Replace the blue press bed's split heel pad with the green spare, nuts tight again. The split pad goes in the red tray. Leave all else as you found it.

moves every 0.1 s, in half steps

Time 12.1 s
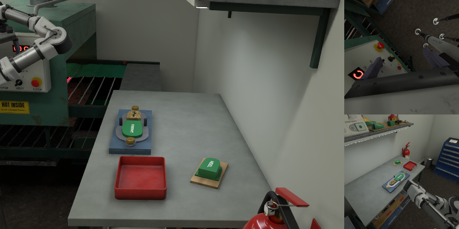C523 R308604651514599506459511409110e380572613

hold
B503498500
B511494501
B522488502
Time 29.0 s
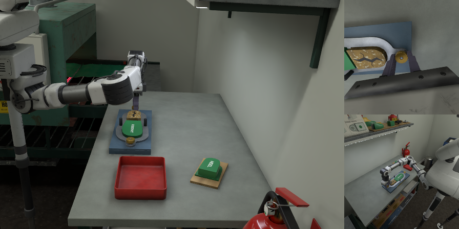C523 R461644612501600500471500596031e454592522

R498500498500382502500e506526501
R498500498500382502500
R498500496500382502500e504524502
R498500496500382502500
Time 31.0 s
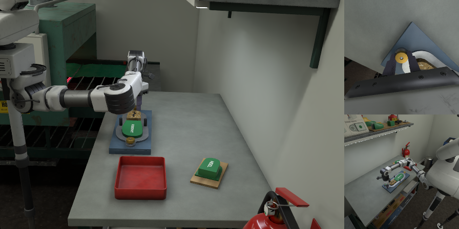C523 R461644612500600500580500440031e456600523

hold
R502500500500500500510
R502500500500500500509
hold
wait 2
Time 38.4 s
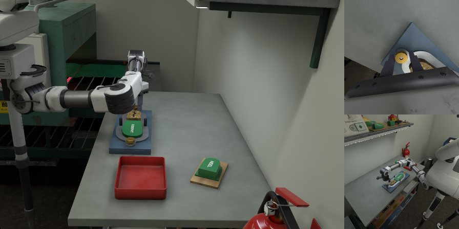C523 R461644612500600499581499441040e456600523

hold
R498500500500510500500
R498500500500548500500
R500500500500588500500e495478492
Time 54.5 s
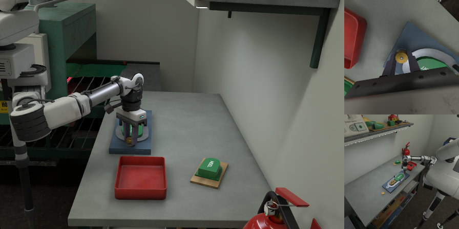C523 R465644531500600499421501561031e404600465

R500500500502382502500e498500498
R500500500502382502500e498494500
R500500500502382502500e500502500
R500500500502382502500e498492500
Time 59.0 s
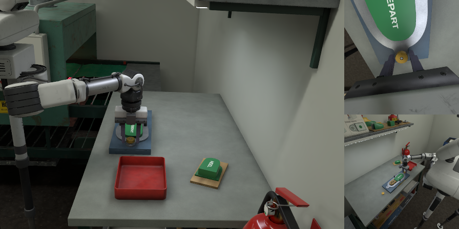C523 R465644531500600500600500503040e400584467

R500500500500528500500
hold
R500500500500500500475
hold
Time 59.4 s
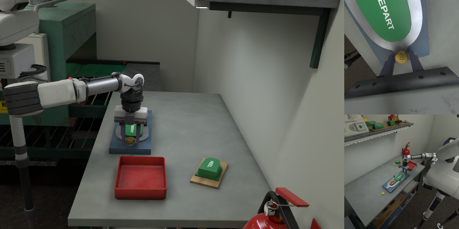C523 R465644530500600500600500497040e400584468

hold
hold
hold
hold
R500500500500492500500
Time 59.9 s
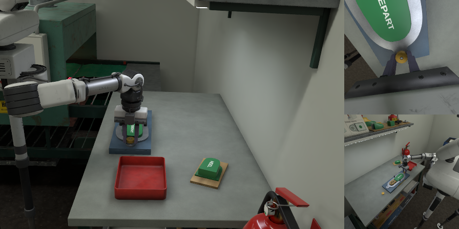C523 R465644530500600500600500498029e400584467

R500500500500454500500
R500500500500410500500
R500500500500388500500e509540491
R500500500502384500500e507534493
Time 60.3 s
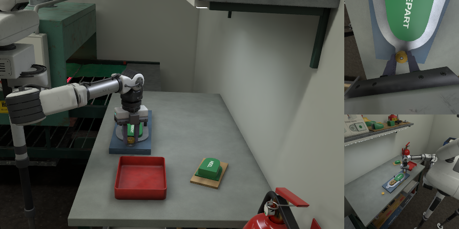C523 R465644530500600500588500548029e401590466

R500500500502382500500
R500500500502382500500e508536495
R500500500502382500500
R500500500502382500500e508536497
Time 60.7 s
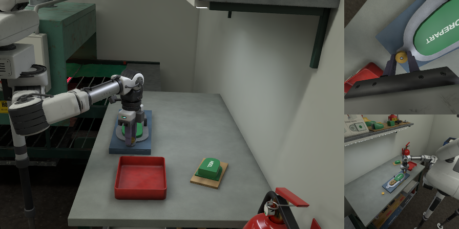C523 R465644530500600499523501597029e403597465

R500500500502382502500
R500500500502382502500e500508498
R500500500502384502500e496488500
R500500500502384502500
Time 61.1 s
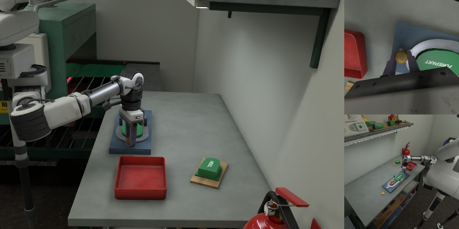C523 R465644531501600499443501582029e404599465

R500500500502382502500e502514498
R500500500502382502500e498494500
R500500500502382502500e498494500
R500500498502382504500e500502500
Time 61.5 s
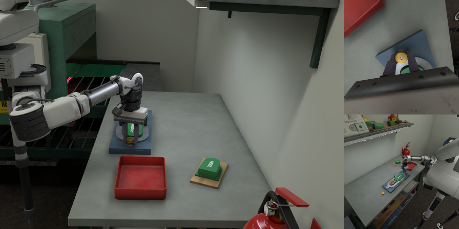C523 R465644531501600499401501513029e403600465

R500500498502382504500e498492500
R500500498500384502500e500498500
R500500498500384502500e506510501
R500500500500382502500e502494502
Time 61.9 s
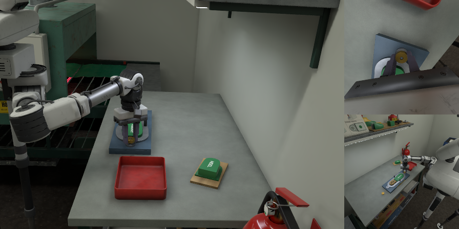C523 R464644531500600500424501435029e404601465

R502500500500382502500e502492502
R502500500500382500500e504504502
R502500500500382500500e502498502
R502500500500390500500e498490500
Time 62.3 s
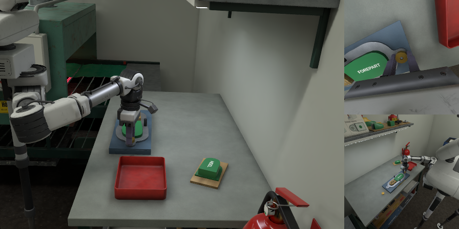C523 R464644530500600500498500400029e404600465

R502500500500430500500
R502500500500472500500
hold
hold
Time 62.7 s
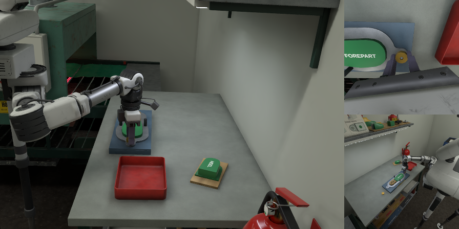C523 R464644530500600500529500404029e404600465

R502500500500500500511
hold
hold
hold
R498500500500510502500
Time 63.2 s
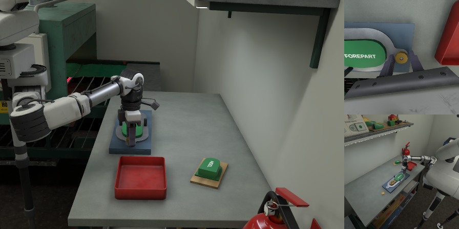C523 R465644530500600500529500404040e404600465

R498500500500548500500e494482501
R500500500500590500500
R500500500500612500500e490464503
R500500500500616500500
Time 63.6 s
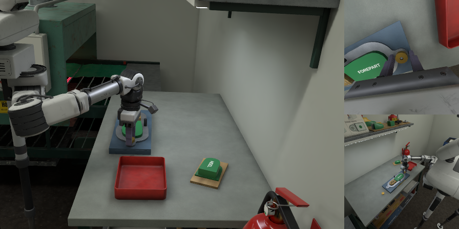C523 R465644530500600500477500403040e402595465

R500500500498618500500e490460505
R500500500498618500500
R500500500498618500500e489458507
R500500500500616500500
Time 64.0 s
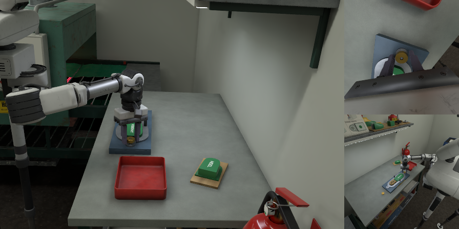C523 R465644530500600500412500452040e401587467

R500498500500616500500
R500500500500618500500e498492502
R500500500498618500500
R500500500498618500500e502502500
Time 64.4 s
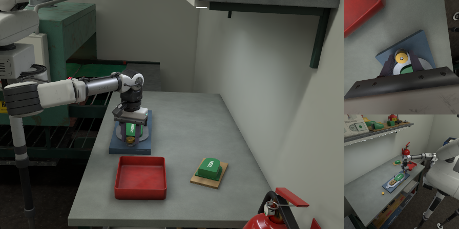C523 R465644530500600500406500533040e400583468

R500500500498616500500
R500500500500616500500e500506498
R500500500500618500500e500504498
R500500500500618500500
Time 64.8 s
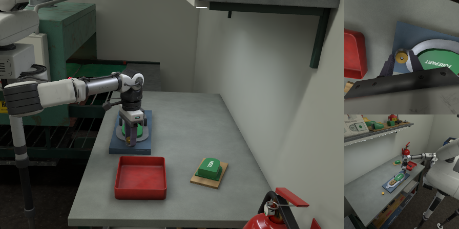C523 R465644530500600500461500592040e400584468

R500500500498618500500e502502500
R500500500498618500500
R500500502500616500500e502510498
R500500500498616500500
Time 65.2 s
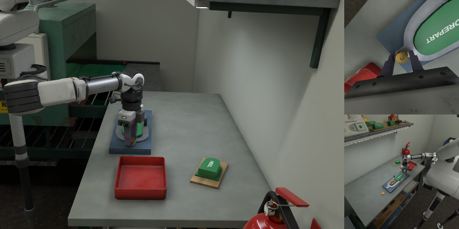C523 R465644530500600500542500591040e400583468

R500500500498618500500e500504498
R500500500498618500500e500504498
R500500500500618498500
R500500500500610498500e498502498
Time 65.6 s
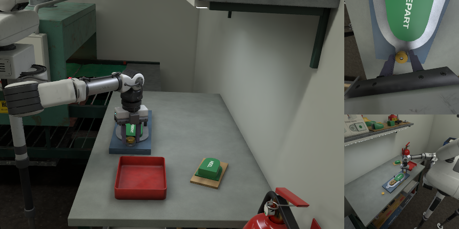C523 R465644530500600500596500529040e399583468

R500500500500570500500
R500500500500528500500e504512498
hold
R500500500500500500475
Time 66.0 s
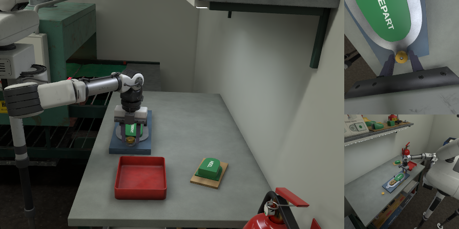C523 R465644530500600500600500497040e400585467

hold
hold
hold
R500500500
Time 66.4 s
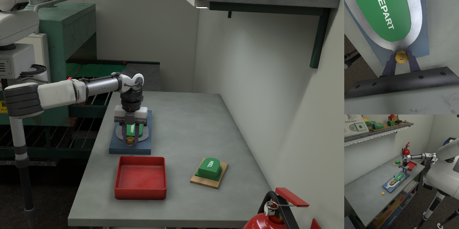C523 R465644530500600500600500497031e400585467

hold
R500500500500492500500
R500500500500452500500
R500500500500410500500e507530493
R500500500500388500500
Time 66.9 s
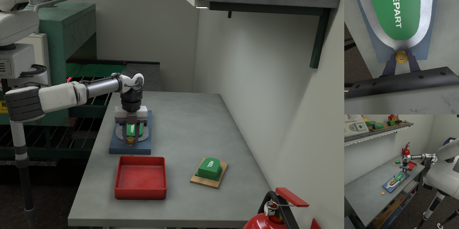C523 R465644530500600500596500529031e401588467

R500500500502384500500e507536493
R500500500502382500500
R500500500502382500500
R500500500502382500500e508532497
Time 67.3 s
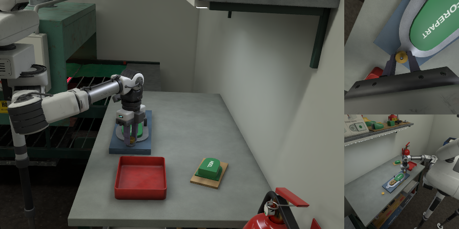C523 R465644530500600500543500590031e403596465

R500500500502384500500
R500500500502382500500
R500500500502382502500e500500500
R500500500502382502500e496486500
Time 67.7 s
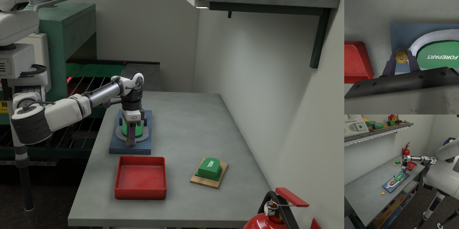C523 R465644531500600500461500592031e404600465

R500500500502384500500
R500500500502384500500e496496498
R500500500502382502500e498492500
R500500498502382502500
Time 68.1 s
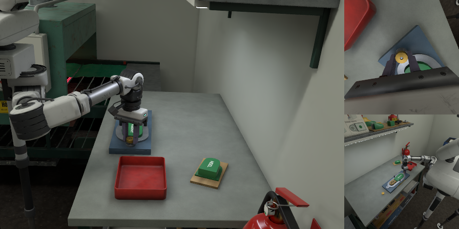C523 R465644531500600500406501533031e403599465

R500500498502382502500e500502500
R500500498500382502500e498488500
R500500498500382500500e500500500
R500500498500384500500e498496500
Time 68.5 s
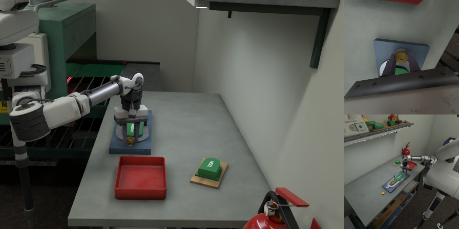C523 R464644531500600500412500452031e403600465

R500500500500384500500e500486504
R502500500500382500500
R502500500500382500500e504510500
R502500500500382502500e500492500
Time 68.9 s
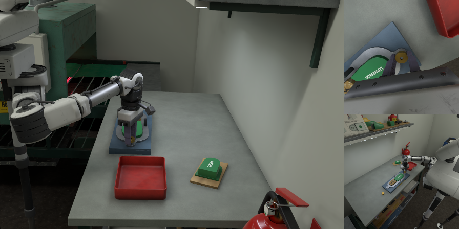C523 R464644531500600500477500403031e404601465

R502500500500390500500e498490500
R502500500500430500500
R502500500500472500500
hold
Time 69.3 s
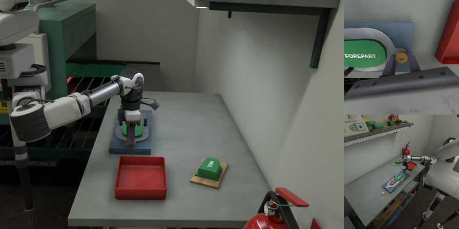C523 R464644530500600500529500404031e404600465

hold
R502500500500500500510
R502500500500500500509
hold
hold
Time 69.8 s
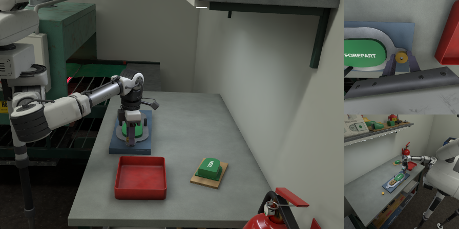C523 R465644530500600500529500404036e404600465

hold
hold
R498500500500508500500
R500500500500548500500
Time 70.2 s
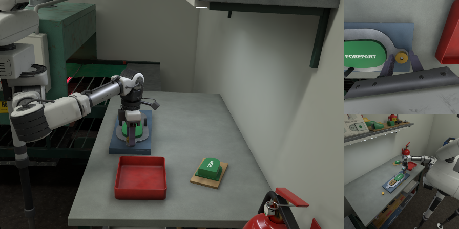C523 R465644531500600500524500403040e404600465

R500500500500590500500e492474501
R500500500500612500500
R498500500500616500500e488462503
R500500500500618500500
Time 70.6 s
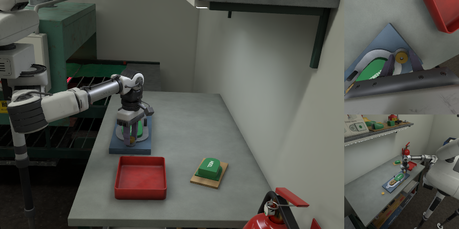C523 R465644530500600500448500414040e402594466

R500500500498618500500e491460507
R500500500498618500500
R500500500498618500500e491458509
R500498500500618500500
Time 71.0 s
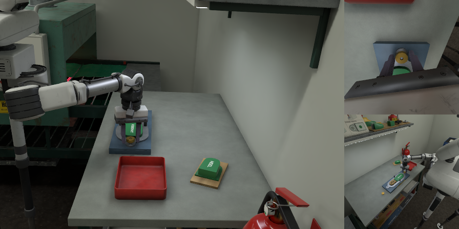C523 R465644530500600500402500481040e400586467

R500498500500616500500e492476505
R500500500500616500500e498492502
R500500500498618500500e502506498
R500500500498618500500e502506498
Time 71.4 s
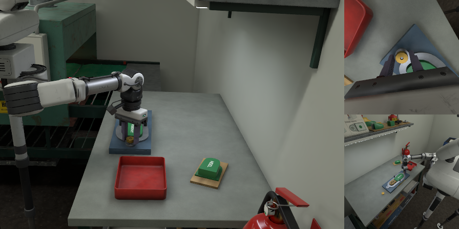C523 R465644531500600500420500561040e400583468

R500500500498618500500
R500500500500618500500e498498500
R500500500500616500500
R500502500500616500500e502514496
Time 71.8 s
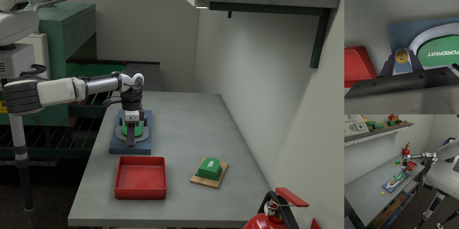C523 R465644530500600500491500600040e399583468

R500500500498618500500
R500500500498618500500e502506498
R500500500498618500500e500500500
R500500500500616500500e498500500
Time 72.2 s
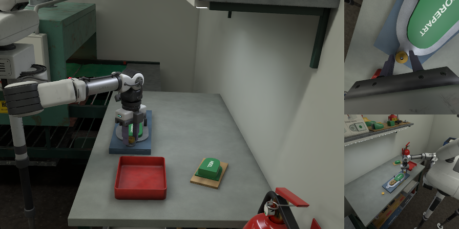C523 R465644531500600500569500573040e400584468

R500500500500616500500e500506498
R500500500498618500500
R500500500498610500500
R500500500498572500500
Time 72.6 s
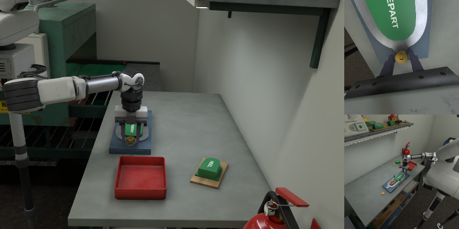C523 R465644530500600500600500503040e399582468

hold
R500500500
R500500500500500498475
hold
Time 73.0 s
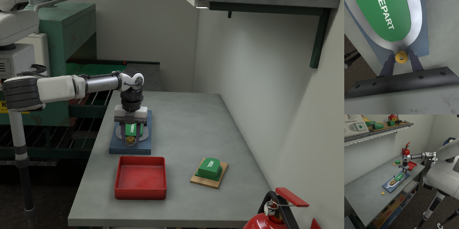C523 R465644530500600500600500497039e399580469

hold
hold
R500500500502492500500
R500500500502452502500
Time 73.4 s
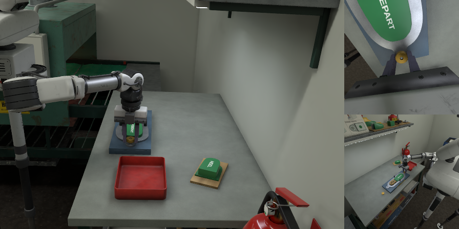C523 R465644530500600500600500502030e399581468

R500498500500410502500e509528493
R500498500500388500500
R500498500500384500500e509536491
R500498500502382500500
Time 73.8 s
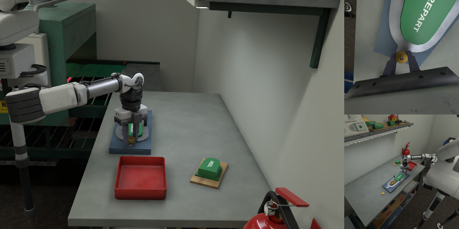C523 R465644530500600500569500573030e401588467

R500496500502382500500e510536495
R500496500502382500500
R500496500502382500500e508532497
R500496500502382500500
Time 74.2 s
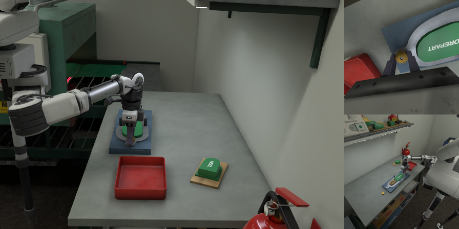C523 R465644531500600500492500600030e403596465

R500496500500384500500e510530499
R500496500500384500500e504508500
R500494500502382500500e498492500
R500494500502382500500e500500500
